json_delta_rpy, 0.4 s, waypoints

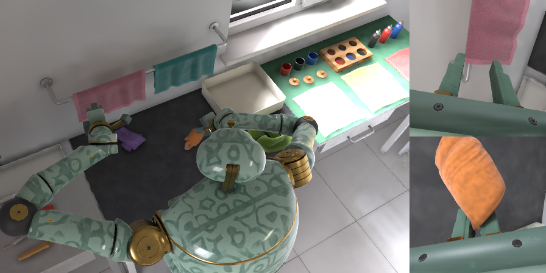R 483 -186 103, 46 21 -86, 85 15 50, 8. L 534 200 411, 89 -16 -42, -42 6 -91, 34. Base. Camera -289 329 1451, 46 -32 -83, -49 -87 6

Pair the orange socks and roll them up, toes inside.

{"right": {"position": {"x": 3.5, "y": -0.2, "z": -12.2}, "rotation": {"roll": 0.1, "pitch": 0.0, "yaw": -0.5}, "grip": 0.04}, "left": {"position": {"x": 10.2, "y": 8.9, "z": 16.4}, "rotation": {"roll": 1.2, "pitch": 3.1, "yaw": 9.0}}, "base": {"forward": 0.0, "left": 0.1, "turn_left": 0.0}}
